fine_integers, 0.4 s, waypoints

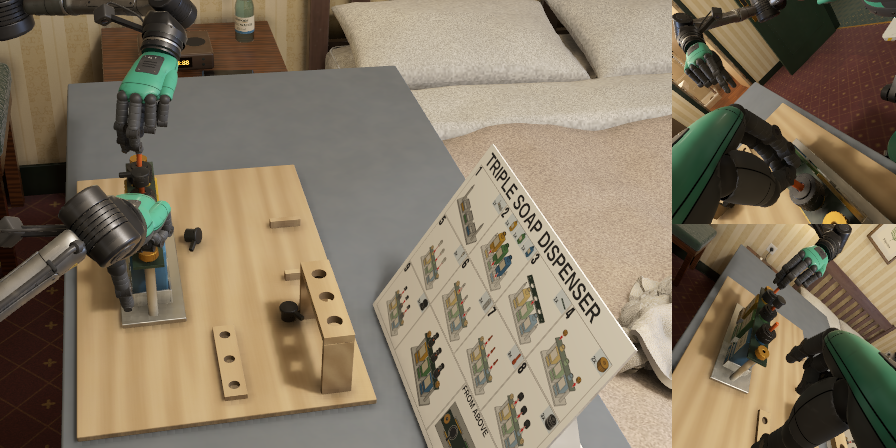R 474 -226 202, 12 25 -96, 17 95 27, 63, tips 15 -6 125, 15 99 125, 6 44 75, -10 41 66, -21 39 59. L 491 101 180, -13 -22 -97, 35 90 -26, 0, tips 15 -46 122, 24 -54 124, 5 -52 123, -10 -41 59, -21 -40 54. Base. Camera 483 -1174 902, 20 80 -56, 98 -22 4
47445,-22601,20178,2841,30095,4001,6262,1541,-621,12459,1520,9918,12549,587,4365,7451,-1022,4052,6615,-2149,3933,5936,49093,10107,18002,-5659,-29734,3790,0,1547,-4579,12195,2423,-5373,12450,507,-5240,12347,-1003,-4078,5903,-2130,-3957,5359,0,0,0

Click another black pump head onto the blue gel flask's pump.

49805,-16206,18479,3978,31294,3525,3392,1550,1431,12470,1541,7724,12548,569,4338,7441,-1030,4045,6537,-2129,3932,6010,48658,14757,20057,-3572,-30507,4128,2267,1447,-2779,12395,2452,-6604,12580,601,-6508,12630,-996,-4012,6542,-2058,-3862,5944,-3,16,3
